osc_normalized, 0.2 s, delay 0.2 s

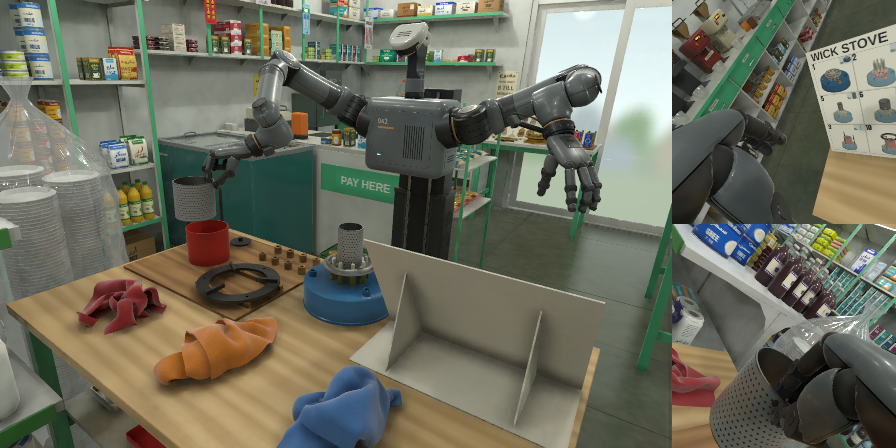R 664 -286 288, 26 -30 -92, 61 -69 40, 0, tips 17 42 122, 24 55 124, 6 55 124, -14 43 56. L 399 522 332, 0 0 -100, -70 -71 0, 96, tips 17 13 122, 29 -106 123, 6 -107 125, -18 -107 121. Camera 1417 636 579, -78 -53 -33, -57 82 2

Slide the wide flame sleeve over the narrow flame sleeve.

[-0.098, 0.269, 0.036, 0.001, -0.003, 0.039, 1.00, 0.000, 0.000, 0.000, 0.000, 0.000, 0.000, 0.000, 0.000, 0.000, 0.000, 0.000, 0.000, 0.000, 0.000, 0.000, 0.000, 0.000, 0.000, -1.00, 0.000, 0.000, 0.000, 0.000, 0.000, 0.000, 0.000, 0.000, 0.000, 0.000, 0.000, 0.000]
